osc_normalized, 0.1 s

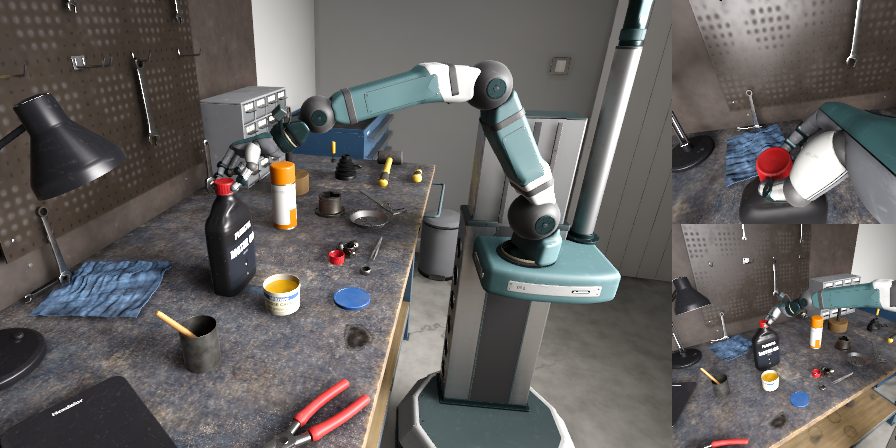R 250 -681 1098, 62 -39 -68, -52 -85 0, 24, tips 16 19 124, 15 71 126, 7 45 65. Camera 1080 -352 1400, -90 -11 -42, -12 99 0

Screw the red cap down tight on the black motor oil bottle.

[0.000, 0.000, 0.000, 0.000, 0.000, 0.000, 0.50, 0.000, -0.019, 0.000, 0.000, 0.020, 0.000, 0.000, 0.000, 0.000]
